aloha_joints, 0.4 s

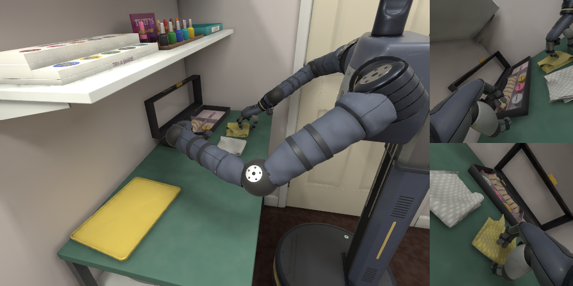R joints 47 63 -78 124 12 -64 66, 489 -253 489, 17 -16 -97, 98 15 15, 36, tips 15 22 124, 24 72 125, 6 73 125, -10 40 66, -21 39 59. L joints 50 24 -43 66 100 -52 -61, 662 56 561, 19 -46 -87, -33 80 -50, 30, tips 15 -24 124, 23 -69 126, 6 -69 125, -10 -40 66, -21 -39 60. Torso joints 686. Base. Camera 242 798 1021, 33 -80 -50, -94 -35 -6
[0.867, 0.416, -0.746, 1.146, 1.741, -0.900, -1.069, 0.31, 0.015, -0.024, 0.124, 0.023, -0.069, 0.126, 0.006, -0.069, 0.125, -0.010, -0.040, 0.066, -0.021, -0.039, 0.060, 0.822, 1.101, -1.357, 2.156, 0.218, -1.108, 1.152, 0.37, 0.015, 0.022, 0.124, 0.024, 0.072, 0.125, 0.006, 0.073, 0.125, -0.010, 0.040, 0.066, -0.021, 0.039, 0.059, 0.686, 0.000, 0.000, 0.000]

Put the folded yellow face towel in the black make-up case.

[0.867, 0.416, -0.745, 1.145, 1.741, -0.901, -1.070, 0.32, 0.015, -0.024, 0.124, 0.024, -0.069, 0.125, 0.006, -0.069, 0.125, -0.010, -0.040, 0.066, -0.021, -0.039, 0.059, 0.814, 1.092, -1.374, 2.132, 0.192, -1.089, 1.168, 0.37, 0.015, 0.021, 0.124, 0.024, 0.073, 0.125, 0.006, 0.073, 0.125, -0.010, 0.040, 0.067, -0.020, 0.039, 0.059, 0.686, 0.000, 0.000, 0.000]
